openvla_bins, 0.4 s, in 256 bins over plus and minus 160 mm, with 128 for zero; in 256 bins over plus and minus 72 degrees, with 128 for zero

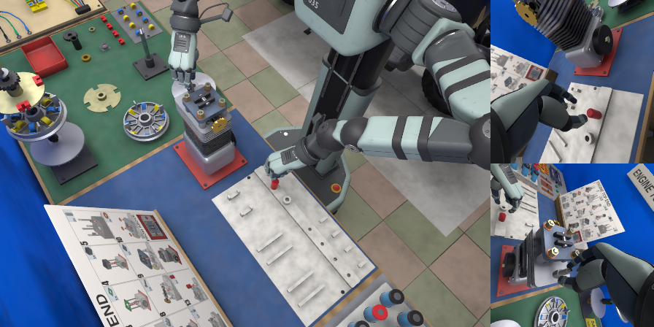R -129 -194 818, -3 47 88, -18 86 -47, 10, tips 13 23 105, 13 55 106, 5 36 62, -8 34 55. L 84 23 892, -4 48 88, 99 -9 10, 16, tips 13 -20 104, 13 -59 106, 5 -37 63, -8 -34 55. Base. Camera 880, 4 -48 -88

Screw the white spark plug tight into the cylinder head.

128 128 128 130 89 57 30 128 128 128 128 128 128 128 128 128 128 128 128 128 128 128 128 128 128 49 128 128 128 128 128 128 128 128 128 128 128 128 128 128 128
